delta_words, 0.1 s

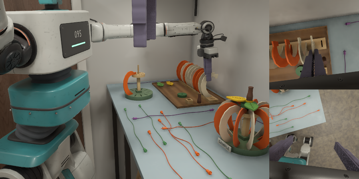R 24 55 547, 0 100 0, -21 0 -98, 128. L 370 338 1222, 11 99 2, 22 0 -98, 3. Base. Camera 459, -1 30 95, 100 2 0

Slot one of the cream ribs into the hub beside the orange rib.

L up 7 close 3 B500500500
